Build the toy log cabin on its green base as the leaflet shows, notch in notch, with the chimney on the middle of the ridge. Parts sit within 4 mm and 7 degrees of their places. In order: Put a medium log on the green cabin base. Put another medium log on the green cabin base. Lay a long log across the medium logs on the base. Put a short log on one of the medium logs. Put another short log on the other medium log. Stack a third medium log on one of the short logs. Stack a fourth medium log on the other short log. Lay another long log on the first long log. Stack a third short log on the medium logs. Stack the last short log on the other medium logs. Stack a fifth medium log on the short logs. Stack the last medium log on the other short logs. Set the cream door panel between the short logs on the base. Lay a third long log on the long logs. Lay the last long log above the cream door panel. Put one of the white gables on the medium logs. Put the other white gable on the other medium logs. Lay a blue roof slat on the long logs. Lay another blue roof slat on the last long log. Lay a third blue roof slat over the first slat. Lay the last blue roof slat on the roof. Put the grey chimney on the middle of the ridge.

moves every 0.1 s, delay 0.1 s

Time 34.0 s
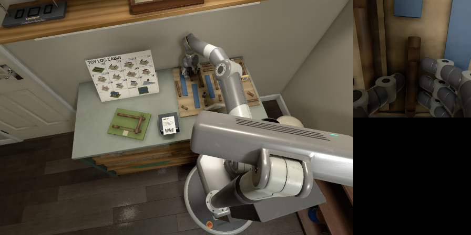C564 R505778478500600500401500488019t500477675i530520678m500520678r470519678e546679393

Rt500503500i500499500m500499500r500498500
Rt500506498i500498499m500498499r500497499
R499500500t500508496i500497498m500497498r500496498
Rm500496498
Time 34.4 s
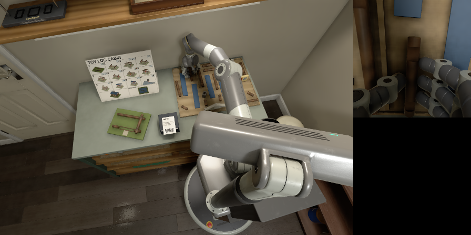C564 R505778478500600500401500488015t500479676i530518678m500518678r470518678e546679393

Rt500508498i500495499m500495499r500495499
Rt500508498m500495499r500495499
hold
hold
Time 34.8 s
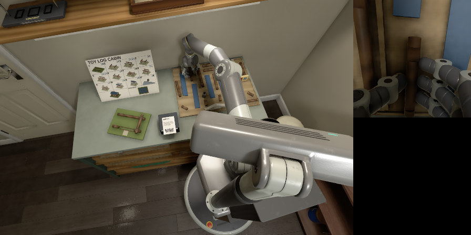C564 R505778478500600500401500488014t500480675i530518678m500517678r470517678e546679393

R499484499
R495469495
R481467481500501501500e507469494
R465475466499503502500e507466491
